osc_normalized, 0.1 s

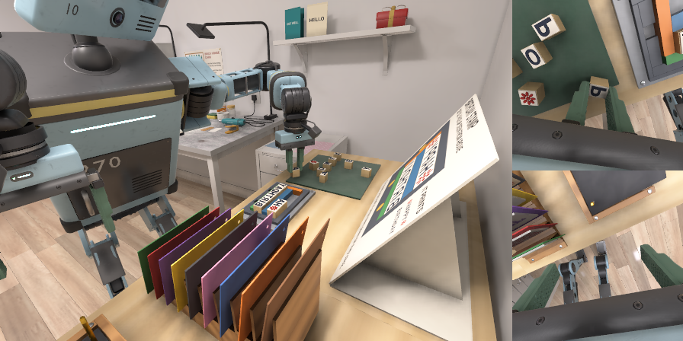R 406 -158 161, -1 0 -100, 0 -100 0, 110. L 317 431 44, -1 -1 -100, -40 -92 1, 23. Base. Camera 785 -124 366, -70 59 -41, 67 74 -7

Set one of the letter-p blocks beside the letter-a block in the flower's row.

[0.000, 0.000, 0.000, 0.000, 0.000, 0.000, -1.00, 0.042, -0.063, 0.034, 0.000, -0.001, -0.108, 0.69, 0.000, 0.000, 0.000]
